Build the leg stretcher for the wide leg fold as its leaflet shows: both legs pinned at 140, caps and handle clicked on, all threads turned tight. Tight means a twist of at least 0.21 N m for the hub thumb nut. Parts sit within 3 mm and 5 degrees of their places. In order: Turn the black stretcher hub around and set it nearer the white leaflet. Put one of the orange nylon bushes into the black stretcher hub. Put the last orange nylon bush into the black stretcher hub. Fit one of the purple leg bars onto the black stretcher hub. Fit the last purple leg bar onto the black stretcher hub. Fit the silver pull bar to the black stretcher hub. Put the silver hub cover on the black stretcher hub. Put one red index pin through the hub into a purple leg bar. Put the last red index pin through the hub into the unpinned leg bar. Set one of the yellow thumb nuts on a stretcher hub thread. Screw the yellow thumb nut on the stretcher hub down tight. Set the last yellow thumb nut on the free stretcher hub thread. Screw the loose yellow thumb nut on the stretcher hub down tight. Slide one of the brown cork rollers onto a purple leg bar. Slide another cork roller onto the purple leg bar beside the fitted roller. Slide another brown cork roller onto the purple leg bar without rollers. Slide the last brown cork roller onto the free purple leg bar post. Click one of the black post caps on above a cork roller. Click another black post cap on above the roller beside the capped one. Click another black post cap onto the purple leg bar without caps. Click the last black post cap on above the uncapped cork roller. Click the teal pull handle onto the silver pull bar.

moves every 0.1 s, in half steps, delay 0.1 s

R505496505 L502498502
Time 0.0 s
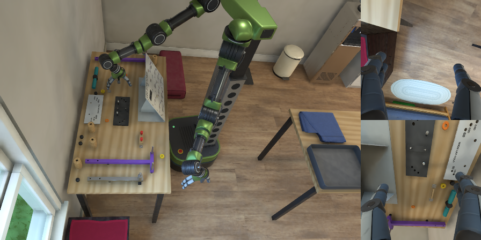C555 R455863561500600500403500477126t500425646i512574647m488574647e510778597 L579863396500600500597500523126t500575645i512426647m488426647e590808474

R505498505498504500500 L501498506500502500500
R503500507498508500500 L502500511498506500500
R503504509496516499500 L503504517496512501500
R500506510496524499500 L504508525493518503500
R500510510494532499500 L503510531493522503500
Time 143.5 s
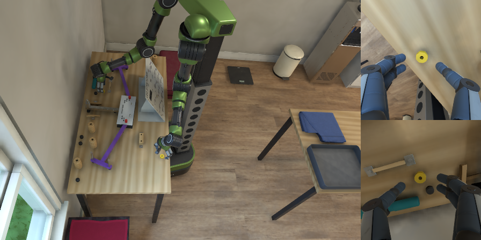C555 R422900585499600495489495401059t500462646i512538647m488537647e494811602 L534900459505600497420506559058t500538645i512463647m488463647e552811530

R501546502t500505500i500495500m500495500
R501540502t500505500i500495500m500495500
R502530500t500505500i500494500m500495500
Rt500506500i500494500m500494500 L502500500
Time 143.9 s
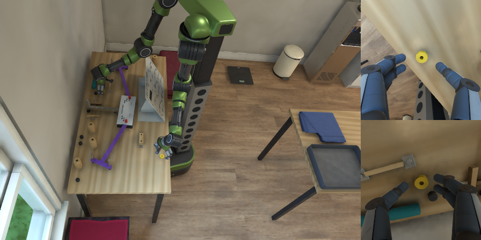C555 R421907586499600495489495401047t500468646i512532647m488532647e491810600 L534900459505600497420506559058t500538645i512463647m488463647e552811530

Rt500506500i500494500m500494500
R502502500t500506500i500494500m500494500
Rt500506500i500494500m500494500
Rt500506500i500494500m500494500
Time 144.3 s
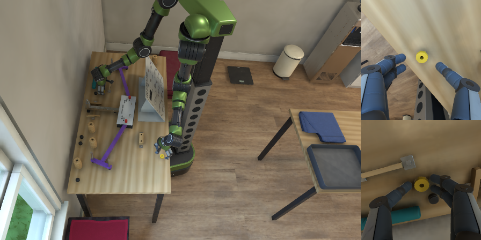C555 R421909586499600495489495401033t500475646i512525647m488525647e489810599 L534900459505600497420506559058t500538645i512463647m488463647e552812530

Rt500506500i500494500m500494500
Rt500506500i500494500m500494500
Rt500501500i500497500m500494500
Rt500508497i500494498m500494498
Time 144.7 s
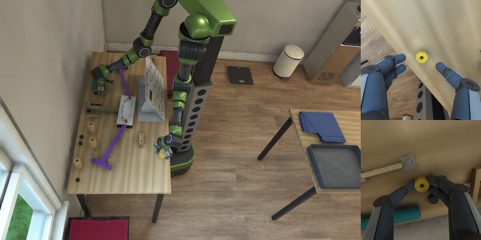C555 R421909586499600495489495401023t500480646i512520648m488520647e489810599 L534900459505600497420506559058t500538645i512463647m488463647e552812530

Rt500521491i500484494m500485494
Rt500532483i500475489m500477489
Rt500533481i500473488m500474488
Ri500472487m500473487
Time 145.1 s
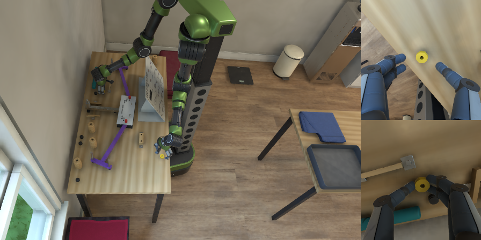C555 R421909586499600495489495401019t500483645i512519647m488518647e489810599 L534900459505600497420506559058t500538645i512463647m488463647e552812530

Rt500531483
R502494500500498500500
R504486499
R507472498
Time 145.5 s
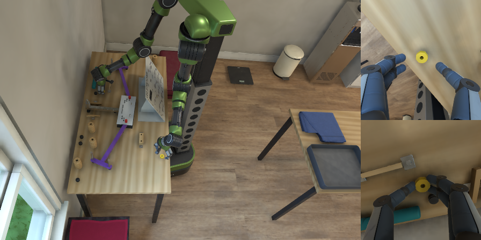C555 R421909586499600495489495401019t500483644i512519647m488519647e489810599 L534900459505600497420506559058t500538645i512463647m488463647e552812530

R510454492500498500500
R524440477500492500500
R544432455500484500500
R570434430500474500500
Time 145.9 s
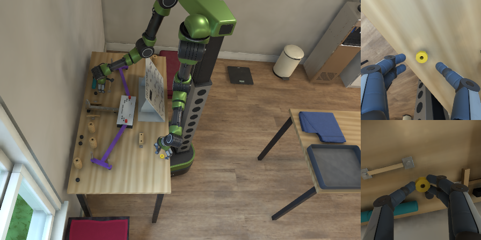C555 R423902584499600495492495400019t500483644i512519647m488519647e494811601 L534900459505600497420506559058t500538645i512463647m488463647e552812530

R590440408500466500500
R606450394498460500500
R612460387498456500500
R616468384498454500500
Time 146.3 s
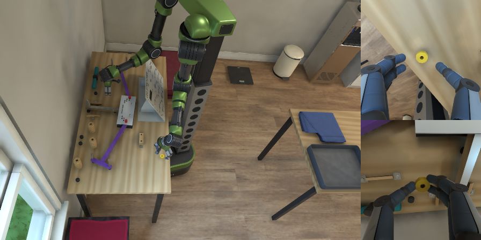C555 R437893569500600496510496401019t500483644i512519647m488519647e505813603 L535900459505600497420506559058t500538645i512463647m488463647e552812530

R617474382499454498500
R617478380499454498500
R617482380499454498500
R614488385499458498500
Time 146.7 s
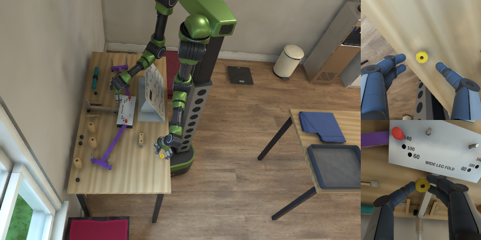C555 R455888551501600496534496406019t500483644i512519647m488519647e511814604 L534900459505600497420506559058t500538645i512463647m488463647e552812530

R603494395498462500500t500530484i500471486
R587502414499468498500
R565512433499474498500
R546516453499482498500
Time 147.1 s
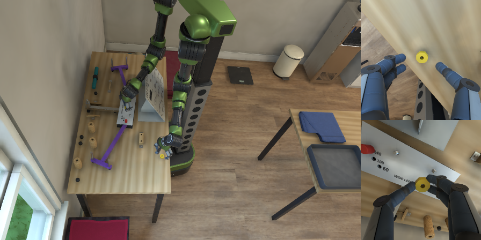C555 R471888535502600496553495415019t500483644i512519647m488519647e512814600 L535900459505600497420506559058t500538645i512463647m488463647e552812530

R532514471498488500500
R519510482
R510506492498496500500
hold
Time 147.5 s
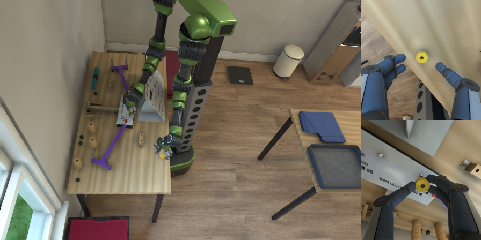C555 R476890530503600496558495419019t500483644i512519647m488519647e512813597 L534900459505600497420506559058t500538645i512463647m488463647e552812530

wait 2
R501498502
Rm500472486
R501498504
R499498506496502499500
R496502507
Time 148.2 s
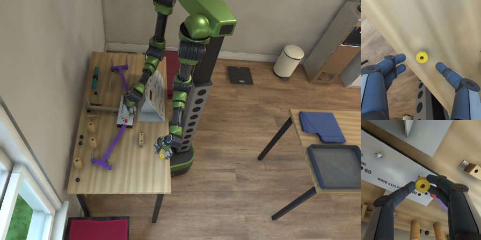C555 R476890529503600495559494419018t500483644i512519647m488518647e512813597 L535900459505600497420506559058t500538645i512463647m488463647e552812530

R497506505
R499512504
R501514502
R502514500
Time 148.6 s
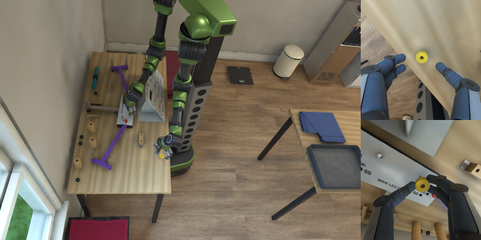C555 R476891530504600494558493419018t500483644i512519647m488518647e513814598 L535900459505600497420506559058t500538645i512463647m488463647e552812530

R502514500t500529485
R502514500
R501514502
R500514502
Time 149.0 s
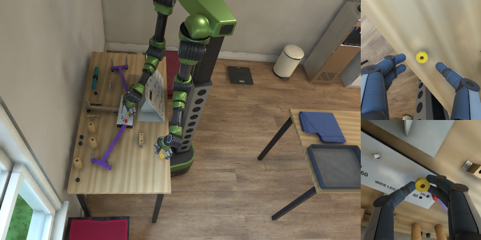C555 R476894530504600494558493419019t500483644i512519647m488518647e512813597 L535900459505600497420506559058t500538645i512463647m488463647e552812530

R500514502
R501516502
R501516502
R501512502
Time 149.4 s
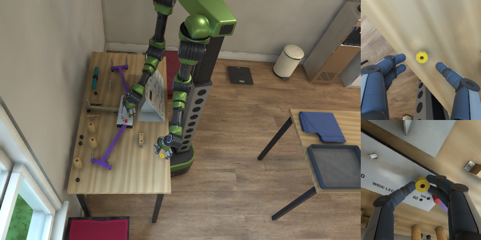C555 R476896530504600494558493419019t500483644i512519647m488518647e512813596 L535900459505600497420506559058t500538645i512463647m488463647e552812530

R501508502
R501498502
hold
hold
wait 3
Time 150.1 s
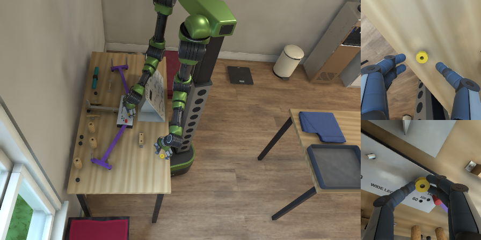C555 R476897530504600494558493419019t500483644i512518647m488518646e512813596 L534900459505600497420506559058t500538645i512463647m488463647e552812530

R501500502500502502500
R501500502500506502500t500527488i500473488m500474488
R501500502500512500500t500525489i500475489m500476489
R501500504500520500500t500523490i500476490m500477490
R501500504500534500500t500522490i500478490m500478490
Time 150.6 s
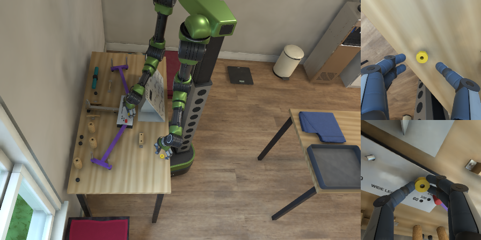C555 R476897530503600493555493417019t500482645i512518647m488518646e512813596 L535900459505600497420506559058t500538645i512463647m488463647e552812530

R503500505500548500500t500521492i500479491m500479491
R503500505500570500500t500520492m500480491
R505500505498590500500i500480491
R505500503498612500500t500520492i500481492m500481492
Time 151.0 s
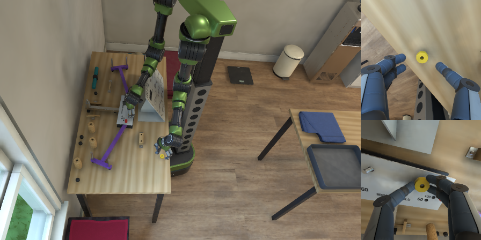C555 R476897530501600492530493405019t500482645i512518646m488518646e511813594 L535900459505600497420505559058t500538645i512463647m488463647e552812530

R505500503498628500500t500519493
R505500503500636498500
R506500501500640498500
R506500501500642498500
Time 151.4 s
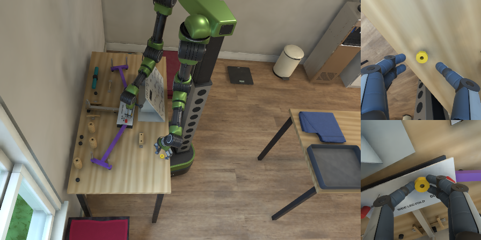C555 R476897530496600492464491407019t500482645i512518646m488518646e508812591 L534900459505600497420506559058t500538645i512463647m488463647e552812530

R506500501500642498500m500482492
R506500499498642500500
R504500499498642500500i500482493
R504500499498642500500t500519493
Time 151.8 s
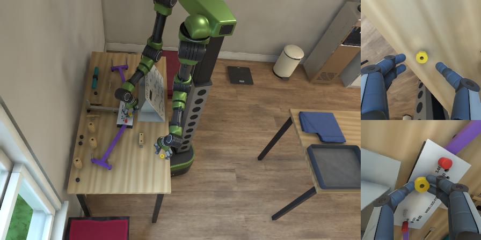C555 R477897529492600498409492459019t500482645i512518646m488518646e507812593 L534900459505600497420506559058t500538645i512463647m488463647e552812530

R504500499498644500500
R502500499498644500500
R502500499498644500500
R500500498498642500500
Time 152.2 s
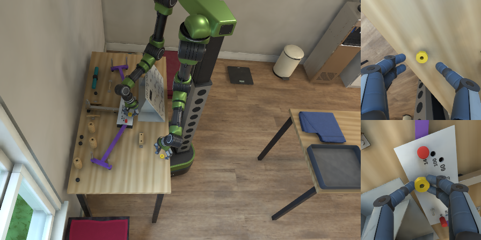C555 R477897529492600504406492534019t500482645i512518646m488518646e510814600 L534900459505600497420506559058t500538645i512463647m488463647e552812530

R500500498498642501500
R499500498498642501500
R498500500497642503500
R498500500497634503500
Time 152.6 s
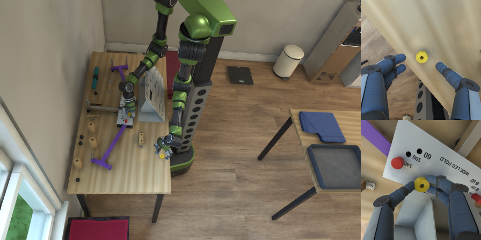C555 R476897529498600508457491590019t500482645i512518646m488518646e515815608 L534900459505600497420506559058t500538645i512463647m488463647e552812530

R498500500497620503500
R498500500495594503500
R500500500497570503500
R500500500498542501500
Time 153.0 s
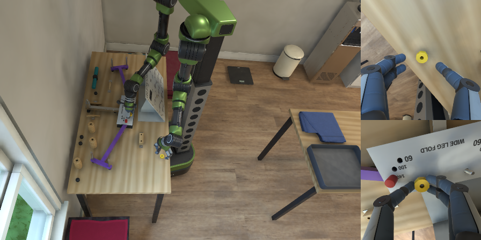C555 R476897528502600508519492598019t500482645i512518646m488518646e518815613 L534900459505600497420506559058t500538645i512463647m488463647e552812530

hold
hold
hold
hold
